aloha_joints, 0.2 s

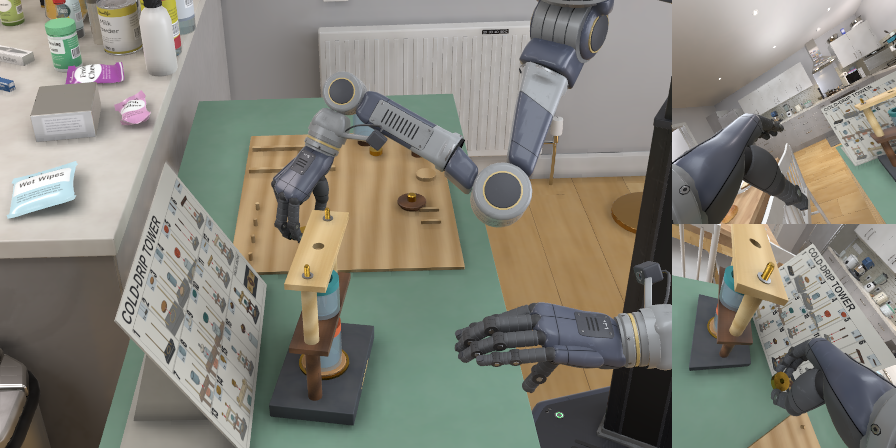R joints 9 48 65 95 -12 -95 -61, 419 -521 162, 0 0 -100, 96 -29 0, 23, tips 15 27 124, 23 65 125, 6 65 125, -10 43 56, -22 42 51. L joints 4 63 -36 38 107 -47 -67, 712 -67 289, 26 -68 -69, -43 56 -71, 96, tips 15 12 123, 21 -106 124, 4 -106 125, -13 -107 122, -28 -104 102. Torso joints 621. Base. Camera 1501 203 1013, -72 -44 -54, -50 86 -3
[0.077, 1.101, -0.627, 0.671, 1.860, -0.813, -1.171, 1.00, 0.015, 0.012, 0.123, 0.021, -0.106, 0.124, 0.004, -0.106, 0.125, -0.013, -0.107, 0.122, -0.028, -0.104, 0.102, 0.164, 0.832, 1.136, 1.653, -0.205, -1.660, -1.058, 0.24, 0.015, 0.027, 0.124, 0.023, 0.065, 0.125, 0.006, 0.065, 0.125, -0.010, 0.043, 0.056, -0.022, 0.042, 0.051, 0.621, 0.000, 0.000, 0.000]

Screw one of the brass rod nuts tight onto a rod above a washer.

[0.077, 1.100, -0.627, 0.671, 1.860, -0.814, -1.172, 1.00, 0.015, 0.012, 0.123, 0.021, -0.106, 0.124, 0.004, -0.106, 0.125, -0.013, -0.107, 0.122, -0.028, -0.104, 0.102, 0.213, 0.943, 1.031, 1.525, -0.223, -1.740, -1.128, 0.08, 0.015, 0.037, 0.122, 0.023, 0.061, 0.124, 0.006, 0.061, 0.123, -0.010, 0.042, 0.056, -0.021, 0.041, 0.051, 0.621, 0.000, 0.000, 0.000]
